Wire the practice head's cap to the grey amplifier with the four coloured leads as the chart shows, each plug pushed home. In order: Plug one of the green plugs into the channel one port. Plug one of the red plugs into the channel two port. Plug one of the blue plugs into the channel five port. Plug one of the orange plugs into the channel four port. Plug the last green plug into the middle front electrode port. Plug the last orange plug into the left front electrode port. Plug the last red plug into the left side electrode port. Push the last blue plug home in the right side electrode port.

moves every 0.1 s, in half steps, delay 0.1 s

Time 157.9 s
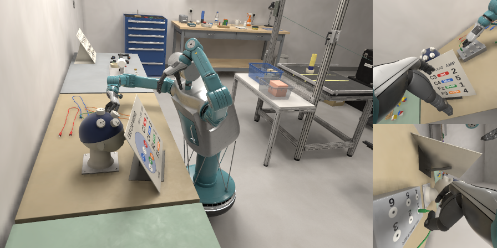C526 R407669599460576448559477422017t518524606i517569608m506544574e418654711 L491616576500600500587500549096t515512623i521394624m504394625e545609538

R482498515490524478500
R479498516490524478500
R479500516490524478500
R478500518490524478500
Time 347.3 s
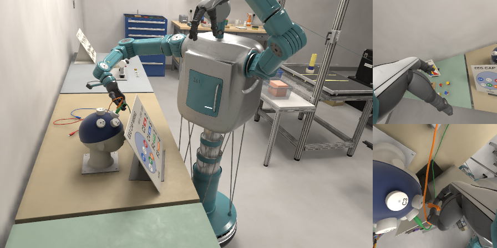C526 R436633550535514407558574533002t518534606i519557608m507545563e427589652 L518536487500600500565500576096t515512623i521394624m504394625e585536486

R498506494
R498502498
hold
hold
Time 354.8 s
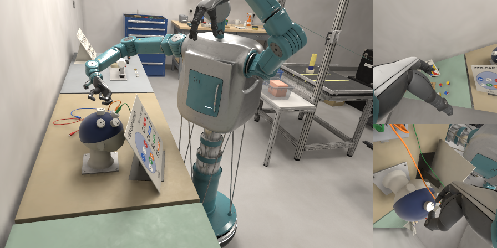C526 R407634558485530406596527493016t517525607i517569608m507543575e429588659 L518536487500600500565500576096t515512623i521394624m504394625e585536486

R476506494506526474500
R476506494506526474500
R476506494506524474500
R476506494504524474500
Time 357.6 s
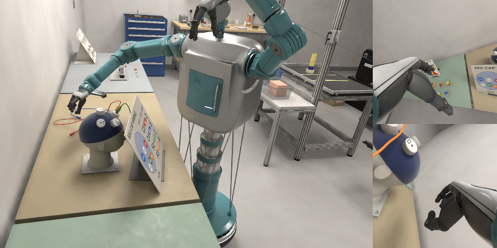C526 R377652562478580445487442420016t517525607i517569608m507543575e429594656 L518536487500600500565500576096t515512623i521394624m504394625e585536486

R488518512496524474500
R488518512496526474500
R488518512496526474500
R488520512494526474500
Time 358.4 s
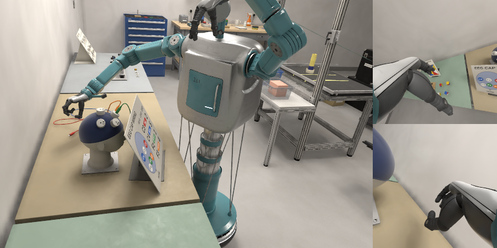C526 R373660567489582444438450439016t517525607i517569608m507543575e432599658 L518536487500600500565500576096t515512623i521394624m504394625e585536486

R492520518494528478500
R492522520494528478500
R490522520492528478500
R492522522492528478500
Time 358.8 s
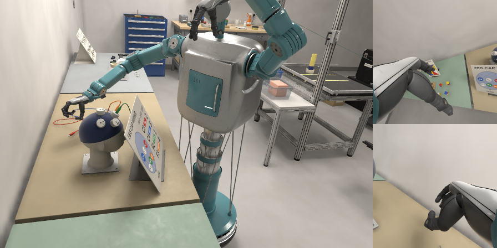C526 R371665571491581442419460457016t517525607i517569608m507543575e437607660 L518536487500600500565500576096t515512623i521394624m504394625e585536486

R492522522492528480500
R492522524492530482500
R494524526492530482500
R496524526492530482500
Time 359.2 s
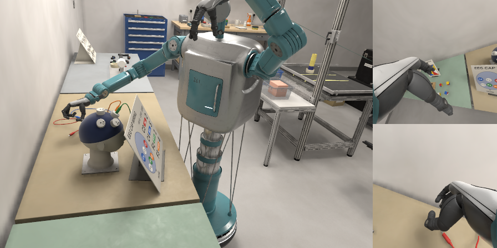C526 R370670577491578438406473480016t517525607i517569608m507543575e447622660 L518536487500600500565500576096t515512623i521394624m504394625e585536486

R496524526492530482500
R496526528492532482500
R498528530490532484500
R500530530492530486500
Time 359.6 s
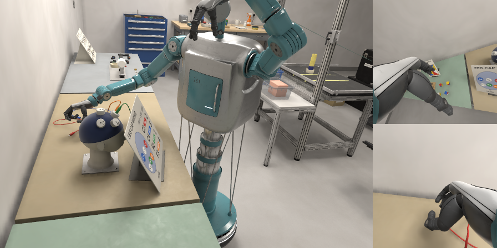C526 R369676583486575435401486504016t517525607i517569608m507543575e457632657 L518536487500600500565500576096t515512623i521394624m504394625e585536486

R502530530492530486500
R502530530492532486500
R504534532492532488500
R504534530492528490500
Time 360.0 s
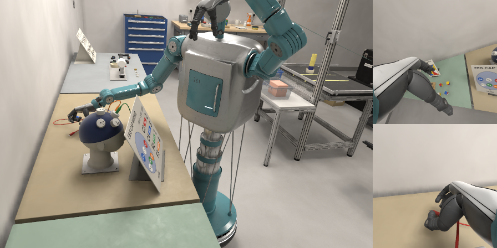C526 R369682590479573434404497527016t517525607i517569608m507543575e465640652 L518536487500600500565500576096t515512623i521394624m504394625e585536486

R504530518496518494500
R500522506
hold
hold
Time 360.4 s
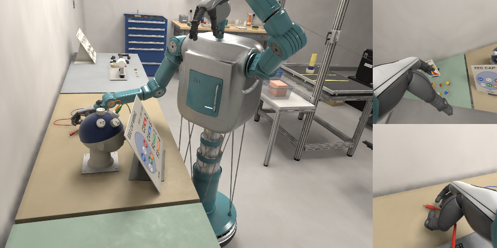C526 R370687593476572435406500535016t517525607i517569608m507543575e468642648 L518536487500600500565500576096t515512623i521394624m504394625e585536486

hold
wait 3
R478506492
R458512484
R454528482500498500500
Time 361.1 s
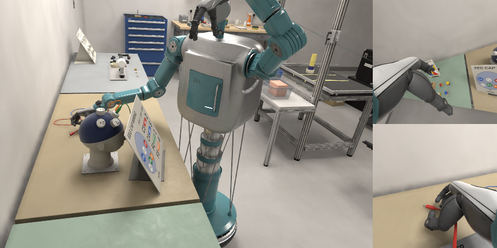C526 R367688592476572435406500535016t517525607i517569608m507543575e464641645 L518536488500600500565500576096t515512623i521394624m504394625e585536486

R466544488
R480542494
R494532498
R500520500
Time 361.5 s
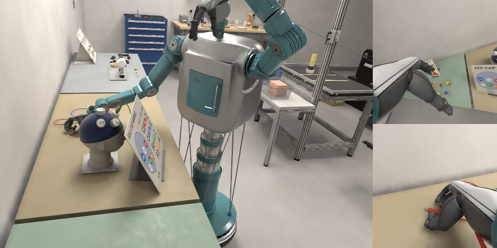C526 R360695589476572434406500534016t517525607i517569608m507543575e458638640 L518536487500600500565500576096t515512623i521394624m504394625e585536486

R500512500
R500506500
hold
hold
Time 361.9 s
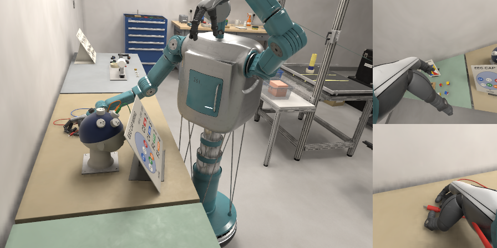C526 R360698589476572435406500534016t517525606i517569608m507543575e457638639 L518536487500600500565500576096t515512623i521394624m504394625e585536486

Rt499500500
hold
hold
Rt500505500i500495500
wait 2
Ri501495500
hold
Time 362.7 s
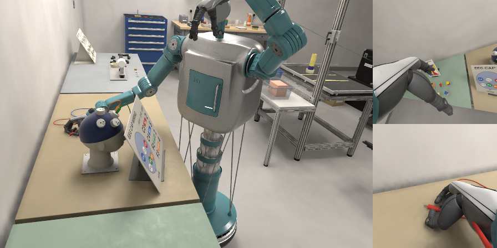C526 R360698589476572435406500534010t518529606i518565607m507543575e457638639 L518536487500600500565500576096t515512623i521394624m504394625e585536486

Rt500502500i501495500
Rt499503500i500495500
hold
Rt499503500i500496500
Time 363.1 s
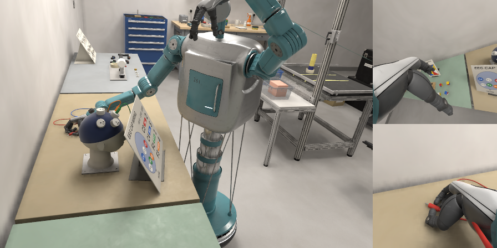C526 R360698589476572435406500534004t518531606i518559607m507543575e457638639 L518536487500600500565500576096t515512623i521394624m504394625e585536486

Rt499499500i500500501
Rt500503499i501497499m500500499
Rt500507497i501493497m500500497
Rt501510495i502491495
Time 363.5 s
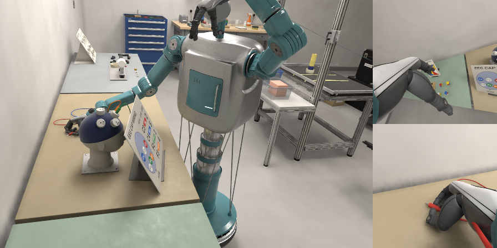C526 R360698589476572435406500534003t518532606i519557608m507543574e457638639 L518536487500600500565500576096t515512623i521394624m504394625e585536486

Rm500500497
Rt501510495i502491495m500500497
R500500500t500509496m500500497
R500496500m500500497
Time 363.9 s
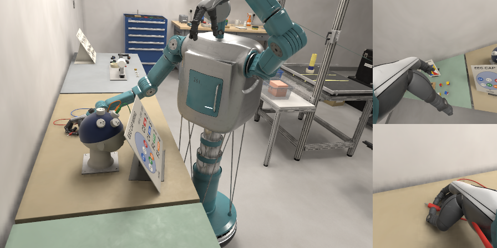C526 R360698589476572435406500534001t519534606i520556608m507544571e457638639 L518536487500600500565500576096t515512623i521394624m504394625e585536486

R500490500m500500497
R500482500t500506498i500493496m500500497
R500474500t500503499i500495498m500500497
R500466500m500500497
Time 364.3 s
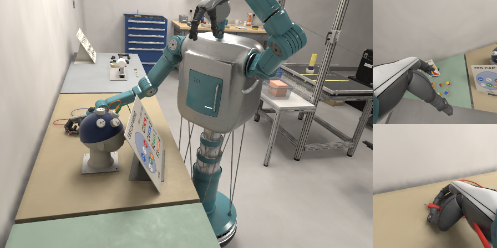C526 R360695589476572435406500534001t517535605i519556608m507544567e458638640 L518536487500600500565500576096t515512623i521394624m504394625e585536486

R500462500m500500497
R500466500
R500476500
R500486500
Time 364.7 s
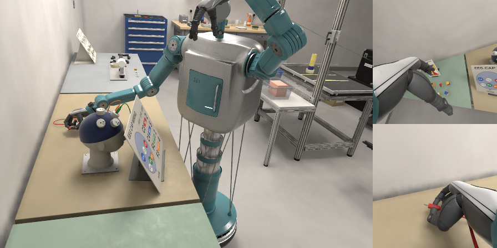C526 R360688589476572435406500534001t517535606i519557609m507544564e459638642 L518536487500600500565500576096t515512623i521394624m504394625e585536486

hold
hold
hold
R500492498
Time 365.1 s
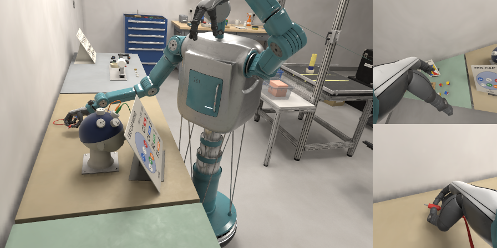C526 R360687589476572435406500534001t517535606i519557609m507544564e459638643 L518536487500600500565500576096t515512623i521394624m504394625e585536486

R502482498502500500500
R512470492506496500500
R522458484510492504500
R530452480514488506500
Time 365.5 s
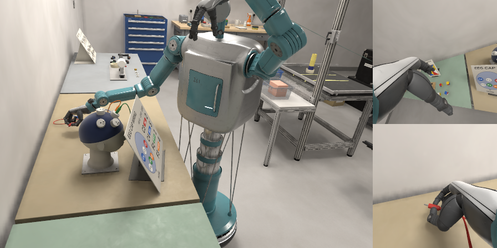C526 R362682588477574436405499532001t517535606i519557609m507544564e461639645 L518536487500600500565500576096t515512623i521394624m504394625e585536486

R534452476516486506500
R538454472516484508500t501505498i501494496m500501499
R540454472516484508500t501504499i501495497
R542452472518484508500
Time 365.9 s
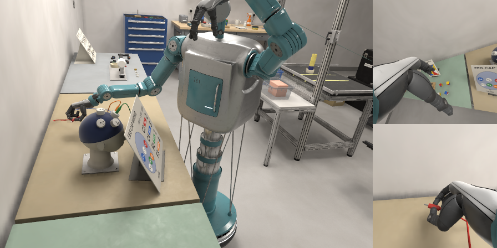C526 R368673584479579442403491523001t517535606i519557609m507545563e463639647 L518536487500600500565500576096t515512623i521394624m504394625e585536486

R544452470520482508500
R544452470520482508500i500495497e490488516
R544450470518482508500t501505498i501494497
R544450472518482508500t501504498i501494497
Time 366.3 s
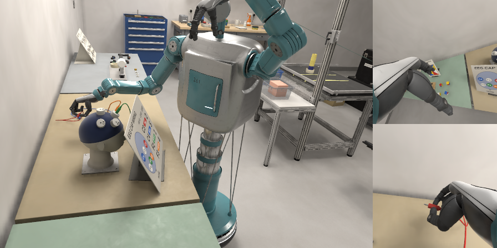C526 R378663578480585452402483509001t517534606i519556608m507545563e462638650 L518536487500600500565500576096t515512623i521394624m504394625e585536486

R546450472520480508500t501505498
R546450472520480508500t501504498i500495497
R546450472518480508500t501505498i500494497
R544450474518482508500t501506497i501493496
